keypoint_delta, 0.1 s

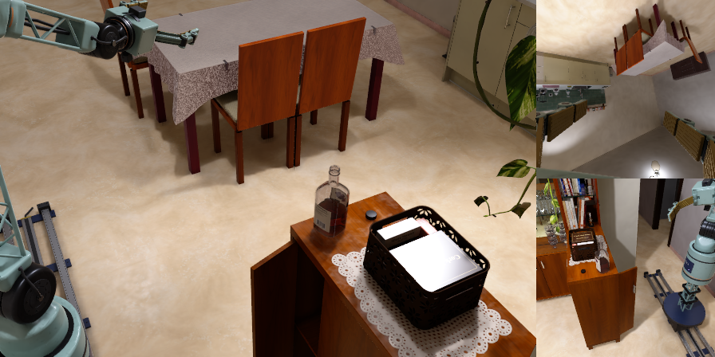R -287 696 1591, 39 24 89, -85 -28 45, 169. Camera 2344, 0 63 77, 100 0 0

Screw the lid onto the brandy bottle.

R532507483500512483520516501
